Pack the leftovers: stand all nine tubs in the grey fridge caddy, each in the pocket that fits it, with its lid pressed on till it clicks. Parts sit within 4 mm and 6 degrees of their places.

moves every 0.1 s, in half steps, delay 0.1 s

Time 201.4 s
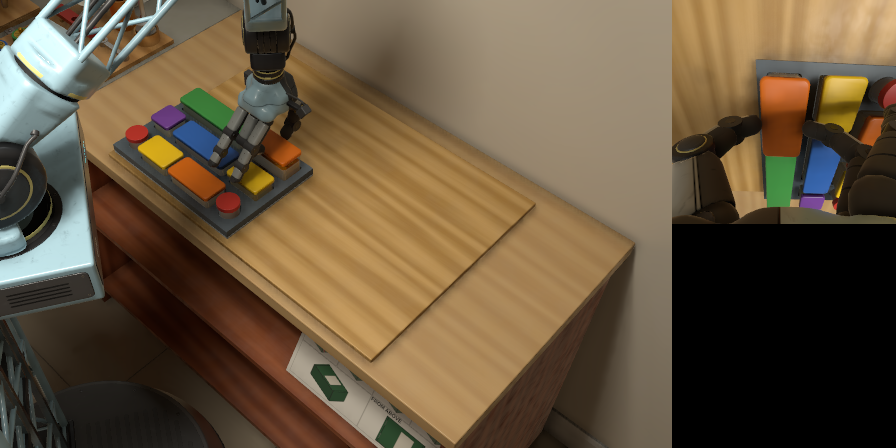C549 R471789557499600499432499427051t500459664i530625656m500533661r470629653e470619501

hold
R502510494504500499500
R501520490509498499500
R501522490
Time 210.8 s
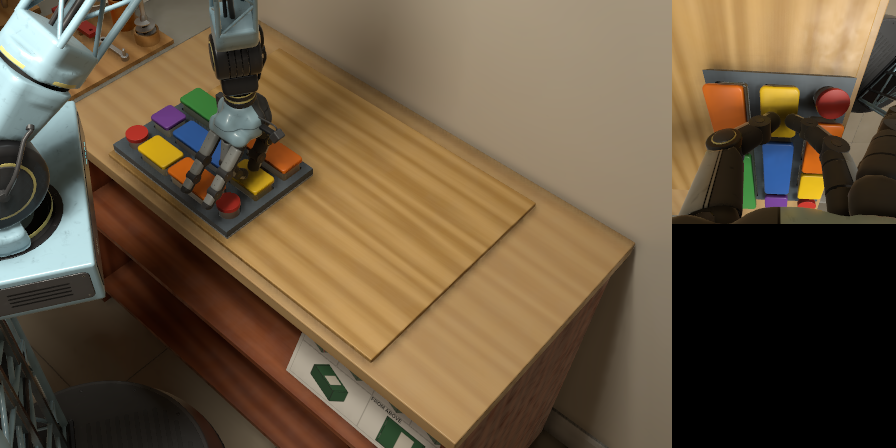C549 R459786536501600500432500427005t500483676i530628654m500511678r470627655e459607500

R458512421
R471522445
R485530471
R495530490
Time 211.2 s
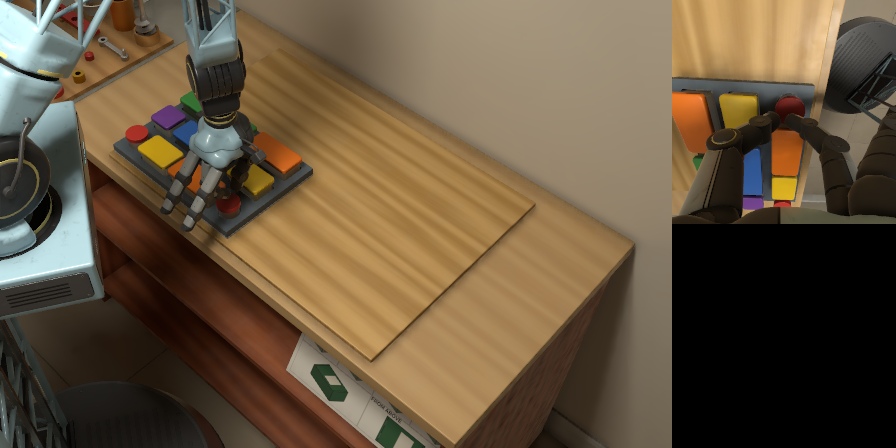C549 R452788521500600500432500427005t500483676i530628654m500511678r470627655e445604510

R499530497
R501536498
R501536498
hold
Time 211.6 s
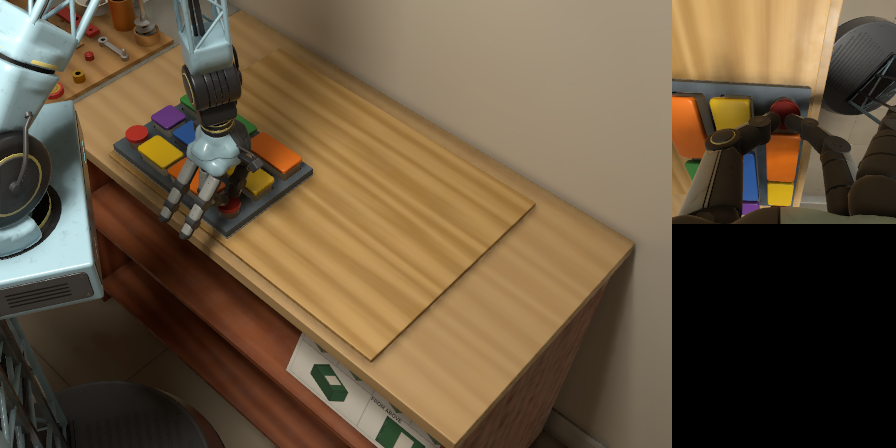C549 R451790521501600501432502427005t500483675i530628654m500511677r470627655e440605516

hold
R501516498
R498498499
R494482506
